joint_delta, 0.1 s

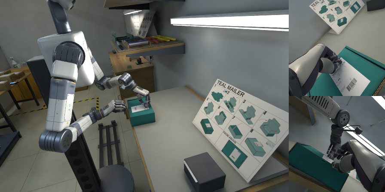R joints -23 28 -66 108 65 69 -70, 268 -44 1014, 86 9 -50, 49 5 87, 15, tips 15 32 124, 21 61 125, 4 62 125, -12 62 121, -27 64 110. L joints 13 15 -54 115 2 -68 34, 410 -62 1004, 6 -16 -98, -87 47 -13, 0, tips 14 -47 122, 23 -51 126, 3 -48 124, -12 -51 122, -27 -53 110. Torso joints 915. Base. Camera 223 -959 1540, 18 87 -45, 96 -26 -11

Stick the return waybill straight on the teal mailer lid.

R504496499478496507516501t500499500i500500500m500500500r500500500l500500500 L499501501497504502500500t502493496i498508497m501502499r500499500l500500500 B500500500
